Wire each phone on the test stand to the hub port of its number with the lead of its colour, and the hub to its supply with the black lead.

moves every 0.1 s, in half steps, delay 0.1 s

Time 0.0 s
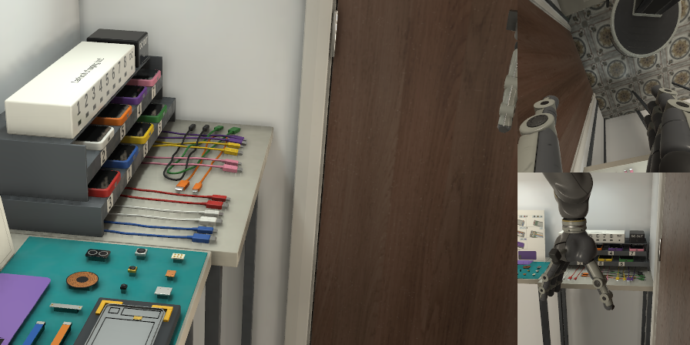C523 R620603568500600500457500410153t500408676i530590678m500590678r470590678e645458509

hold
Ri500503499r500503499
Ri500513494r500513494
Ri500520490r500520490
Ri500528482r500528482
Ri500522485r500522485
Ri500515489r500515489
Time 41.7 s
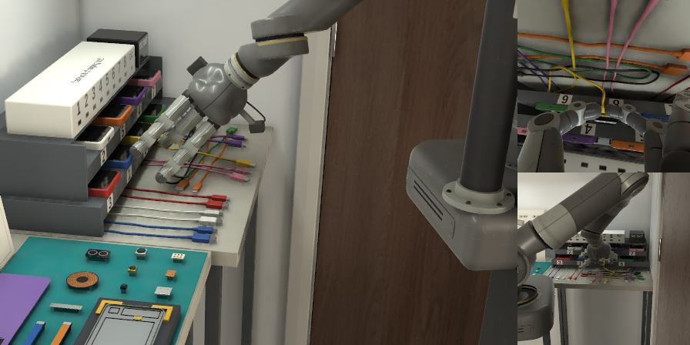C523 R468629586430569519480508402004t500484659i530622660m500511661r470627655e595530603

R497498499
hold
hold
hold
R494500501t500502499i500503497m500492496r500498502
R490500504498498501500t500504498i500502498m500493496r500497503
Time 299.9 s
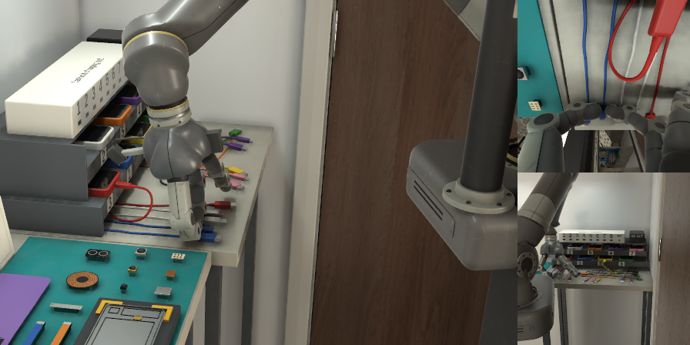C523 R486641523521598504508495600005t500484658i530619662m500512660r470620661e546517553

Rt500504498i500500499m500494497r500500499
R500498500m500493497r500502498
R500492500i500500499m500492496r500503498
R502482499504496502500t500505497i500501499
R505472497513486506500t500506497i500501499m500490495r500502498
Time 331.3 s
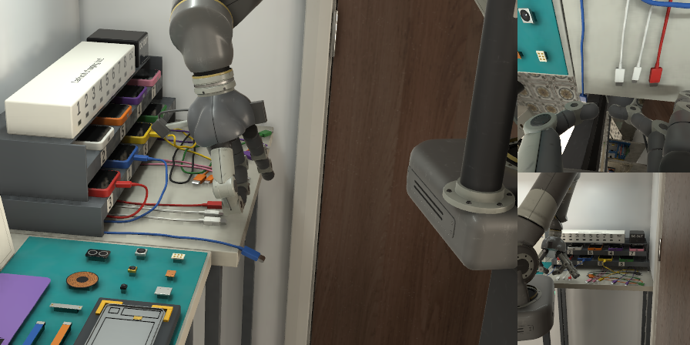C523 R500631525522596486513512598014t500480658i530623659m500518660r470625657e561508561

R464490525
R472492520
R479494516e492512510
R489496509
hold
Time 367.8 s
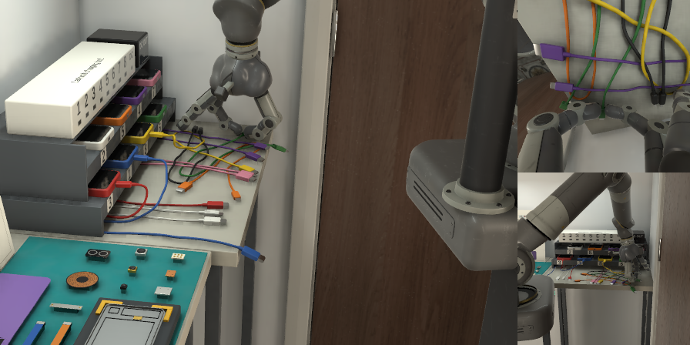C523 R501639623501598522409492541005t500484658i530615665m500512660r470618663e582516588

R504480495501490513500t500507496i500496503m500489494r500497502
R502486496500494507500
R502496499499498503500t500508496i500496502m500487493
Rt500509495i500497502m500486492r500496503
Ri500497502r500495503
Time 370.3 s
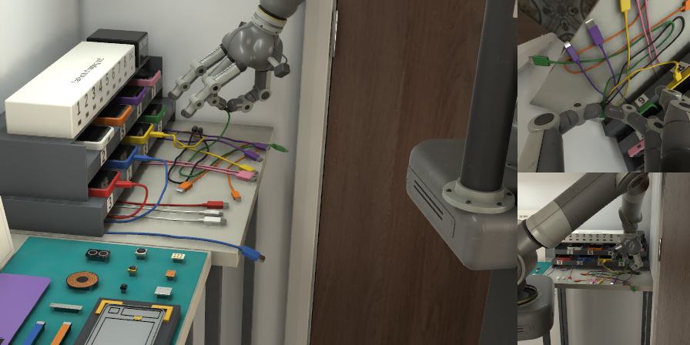C523 R490624617460591502431471434004t500484659i530595676m500512660r470596676e609527603

R471496483526432489500
R474498485528440487500
R478500488529450489500
R480502494524460490500
R479504497516468488500
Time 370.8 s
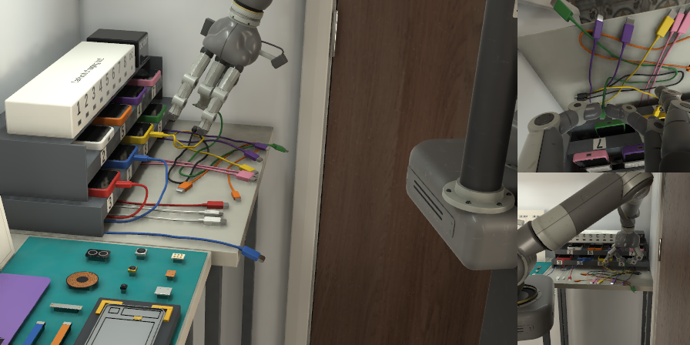C523 R483624613468595504478496402004t500484659i530595676m500512660r470595676e598527602

R484502501508480490500
hold
R500498500
hold
Ri500502499r500502499
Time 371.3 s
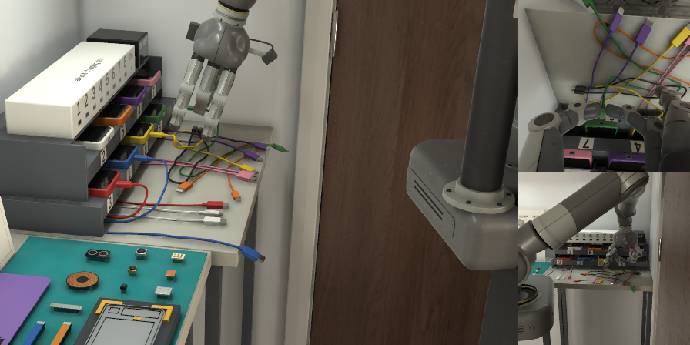C523 R481624613473596505490503401004t500484659i530595676m500512660r470595676e593528602

Ri500513493r500514492
Ri500514493
Ri500514492r500514492
Ri500513491r500513491
Ri500513491r500513491
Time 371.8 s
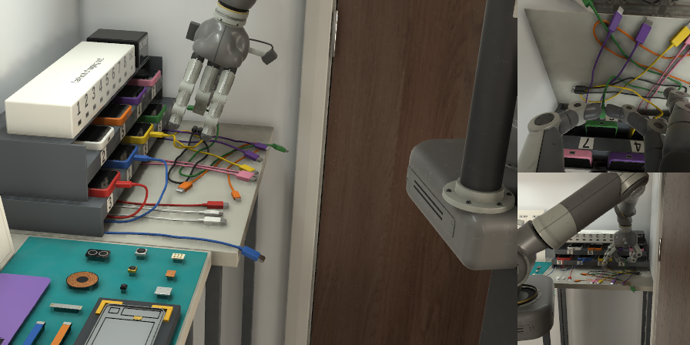C523 R481624613473596505490503401004t500484659i530609668m500512660r470610668e593528601

Ri500511492r500513490
Ri500507495
Ri500507495r500506494
hold
hold
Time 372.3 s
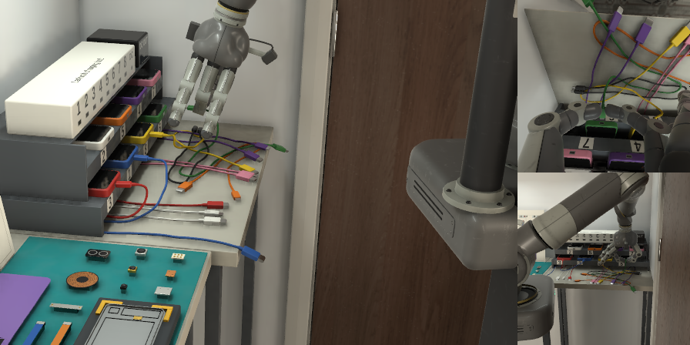C523 R481624613473596505490503401004t500484659i530625657m500512660r470624657e593528601

hold
R500500500e491484486
Re483464468
Re478458462
Re478460462
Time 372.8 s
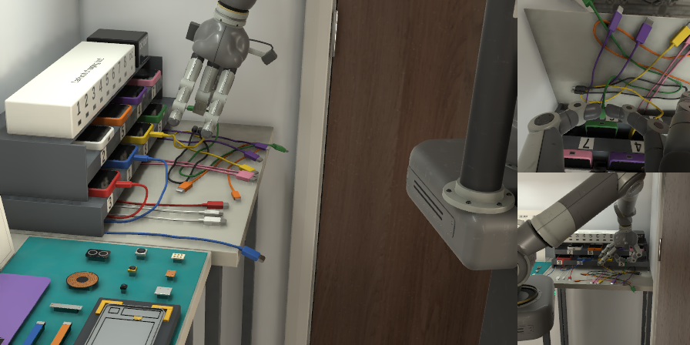C523 R480624613473596505490503401004t500484659i530625657m500512660r470626655e590522596

Re478464462
Re477468463
Re477470463
Re477472463
Re477476463
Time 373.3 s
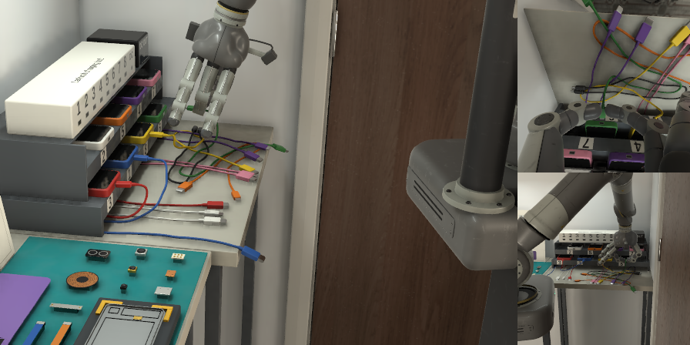C523 R481624613473596505490503401004t500484659i530625657m500512660r470626655e584513586

Re477478463
Re477482467
hold
hold
hold
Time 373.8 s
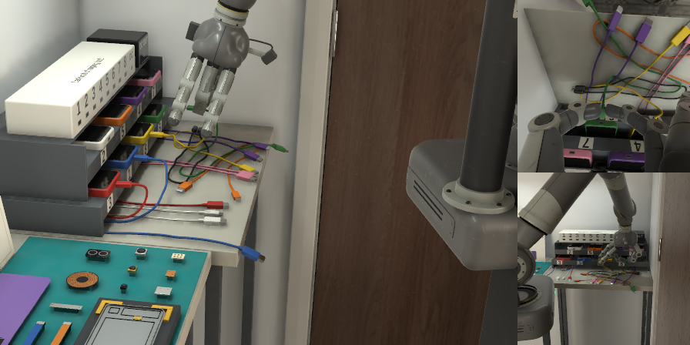C523 R480624613473596505490503401004t500484659i530625657m500512660r470626655e580509579

hold
R497500499
R489506502500498500500
R482514504500496500500
R477518505
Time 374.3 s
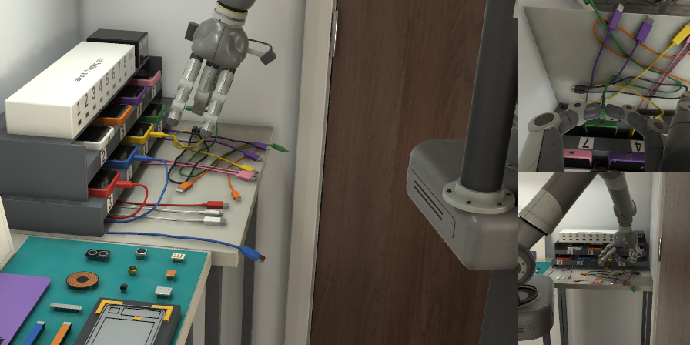C523 R479625613473596505491503400004t500484659i530625657m500512660r470626655e578511581

R479516504500498500500
R477510505
R476506503500498500500
R481502503
R487498501
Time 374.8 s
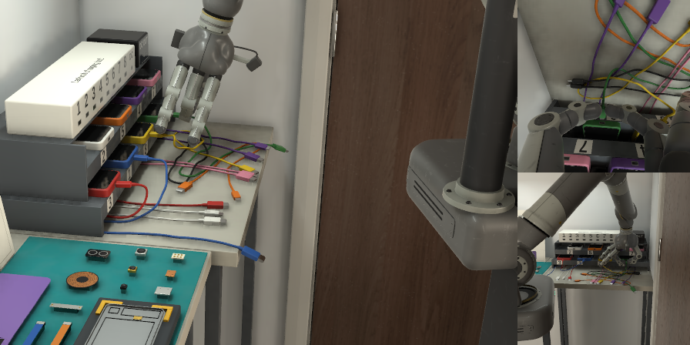C523 R472629614473596504493502400004t500484659i530625657m500512660r470626655e573516583

R491498501501500502500
R493500500502500503500
R496500500501500513500
R498500501502502525500
R500500500502502534500
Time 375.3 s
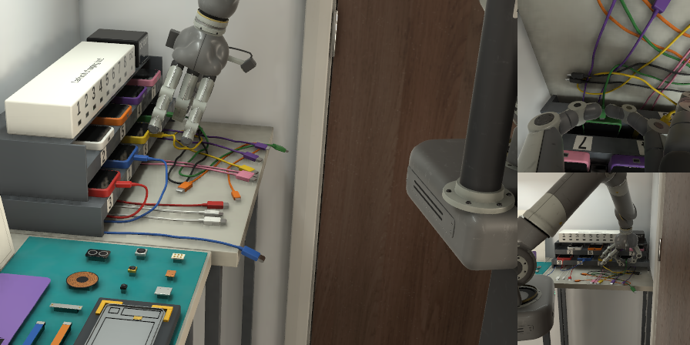C523 R471629614467594505493503400004t500485659i530625657m500512660r470626655e577515584

R500500500504502540500
R500498500503502543500
R499498498505502542500
R499500498503500536500
R499502498502500529500
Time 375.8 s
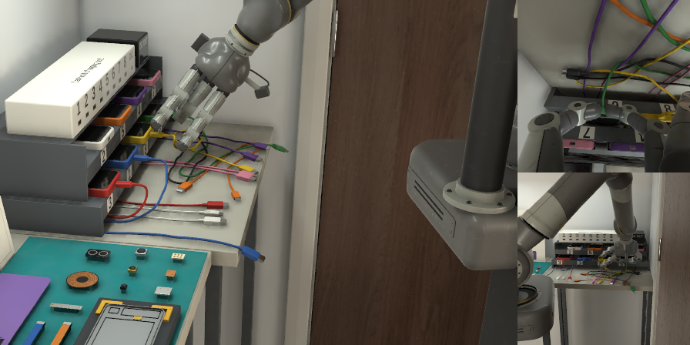C523 R471629614435575509489503401004t500484659i530625657m500512660r470626655e591515590

R499500498502500518500
hold
hold
hold
R494500501t500504498i500499500m500496498r500499502
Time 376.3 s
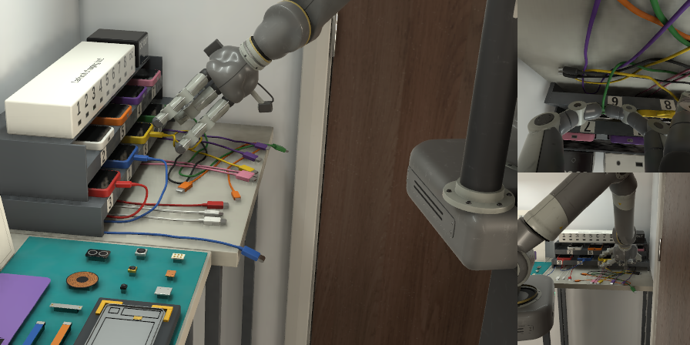C523 R471628614427568510489502401004t500484659i530625657m500512660r470626655e593516592

R491500501t500509495i500497503m500487493r500496504
R487500501t500514491i500493506m500479487r500493506
R482502502t500516490i500492506m500476484r500493506
R481502503i500491507r500492506
R479502501i500493505r500492506
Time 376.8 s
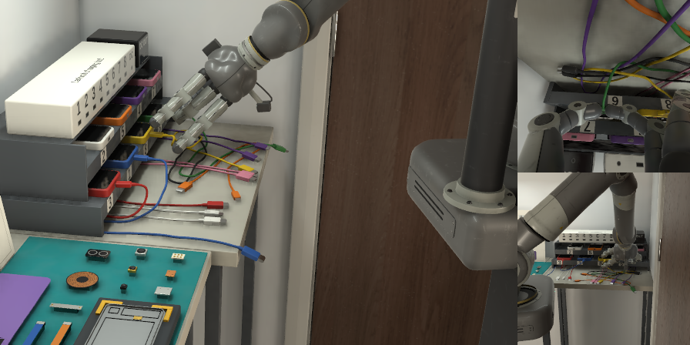C523 R469628614427568510489502401005t500485658i530614666m500512660r470620661e592517592

Ri500497502r500492506
R485502502r500492505
Ri500501500m500476485r500492505
Rr500492505
Ri500501499r500492505
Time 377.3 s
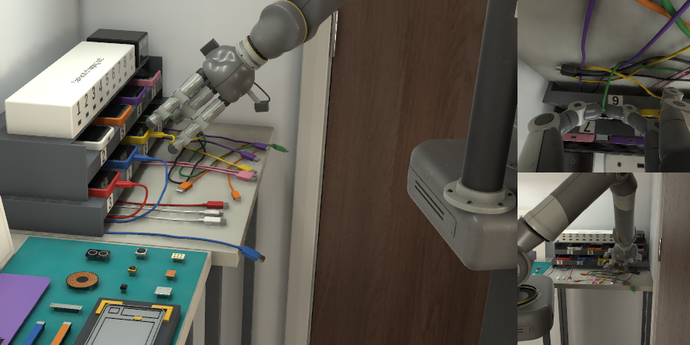C523 R469628614427568509489502401005t500485658i530607671m500512660r470608669e592517592

Ri500498501r500492505
Ri500496502r500491504
R487500501
R493500500t500511493i500503498m500483489r500503498
R500500500t500501498i500513491m500496496r500513494
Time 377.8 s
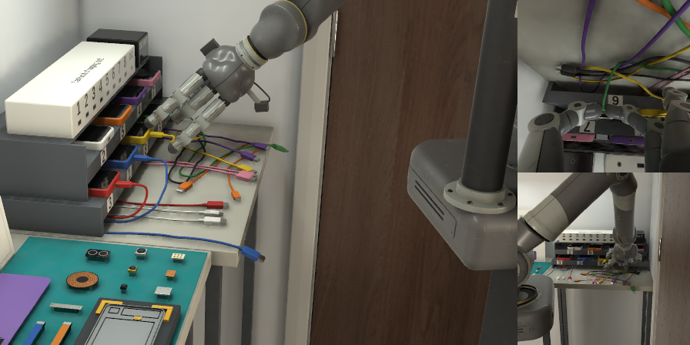C523 R469628614427568509489502401005t500485658i530605672m500512660r470596675e592517592

R502500499t500494499i500515489m500506499r500522487
R502500499t500493500i500515489m500508500r500516489
R506494499t500493500i500513489m500509501r500513490
R512486500498500497500t500497500i500507494m500504501r500510492
R516478499498500485500t500499500
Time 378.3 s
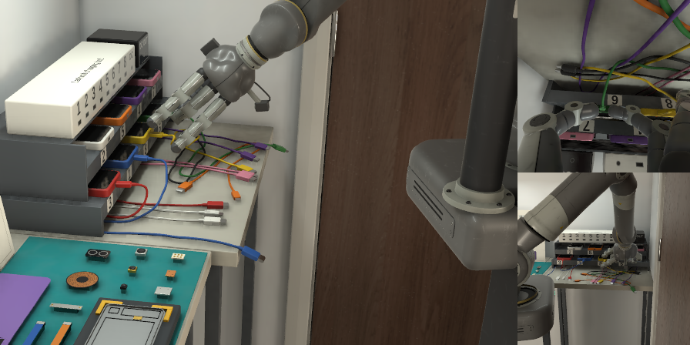C523 R470627614427568509489502401018t500478658i530624657m500520660r470619661e594515592

R521472499497500473500i500499500
R526468489497492464500i500499501e495468465
R536464482493484459500e495476470
R547468466492474458500e499486484
R558478438491454456500
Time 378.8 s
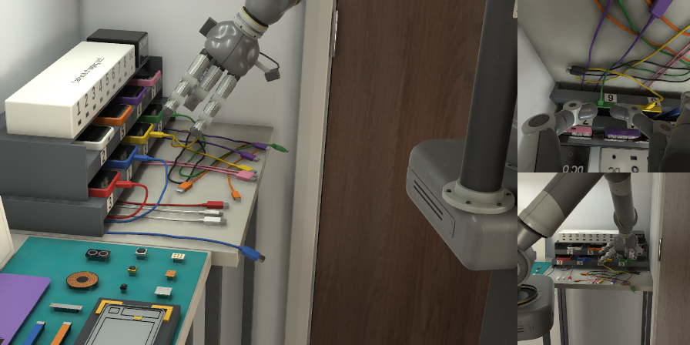C523 R478619611449586502498501400019t500478658i530625657m500520660r470625657e594508584

R563490416492440460500
R555506395496434472500
R542516379502434480500
R536522373505434485500
R532528374505438490500
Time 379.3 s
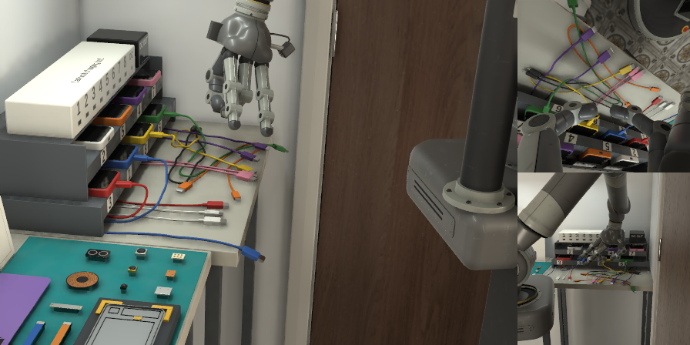C523 R493620584479596482552496415019t500478658i530625657m500520660r470625657e594508583

R530532382503444493500
R524532395502452496500
R519532413501462497500
R513528430501470497500
R510522449501478497500
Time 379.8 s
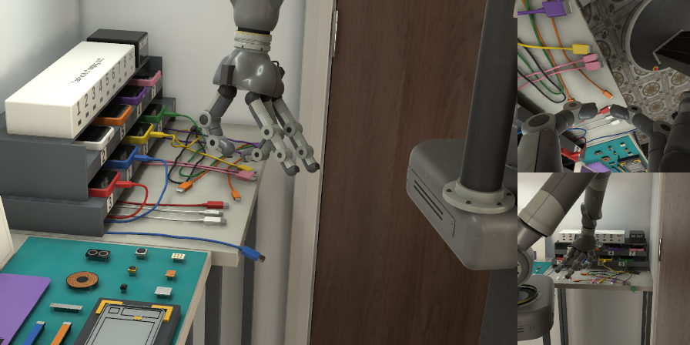C523 R500629555493598480584495446019t500478658i530625657m500520660r470625657e587508581

R507514465500486500500
R504506483
hold
hold
hold
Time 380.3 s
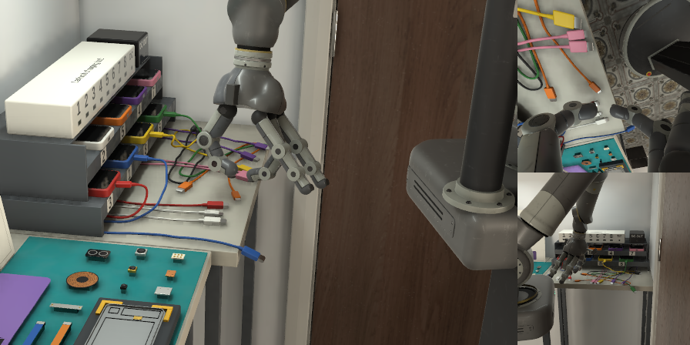C523 R502631549495598479589495454019t500478658i530625657m500520660r470625657e586508581

hold
R498504508500490500500
R495510518500480500500
R493516523500474500500
R494518525500472500500
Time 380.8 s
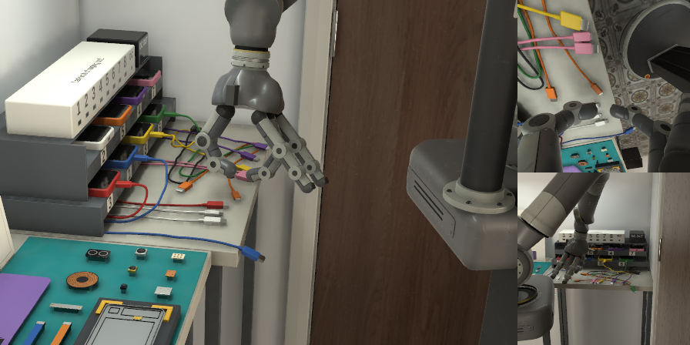C523 R501633552497598479593495463019t500478658i530625657m500520660r470625657e584512585

R495518522499474498500e494550546
R495516518500478500500e505580575
R496518517500484500500e508584573
R497520511502492499500e499552540
R498522501503496501500
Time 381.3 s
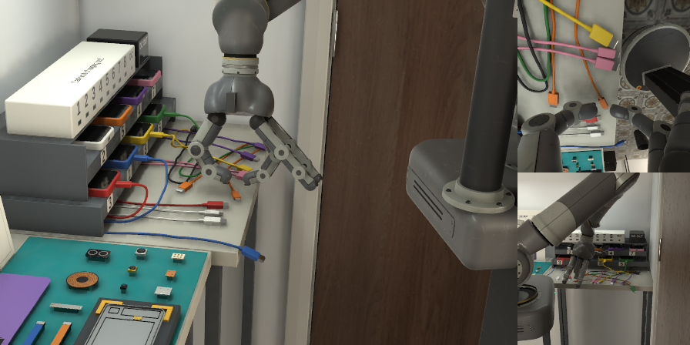C523 R500638557502598478598495483019t500478658i530625657m500520660r470625657e584529600

R499518498
R500512500500500500500
hold
hold
hold
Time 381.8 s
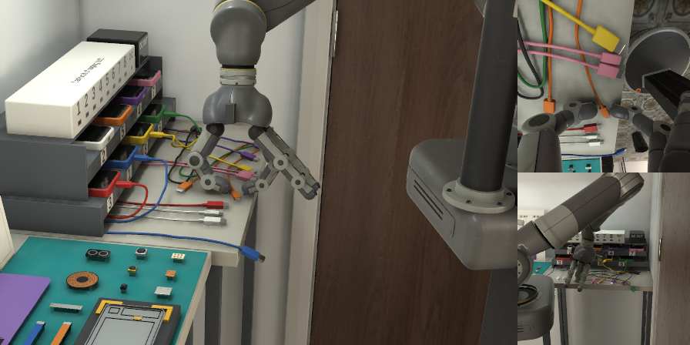C523 R499641557502598479599495484019t500478658i530625657m500520660r470625657e582530600

hold
hold
R501502502t500505500m500495500
hold
R500502500m500495500
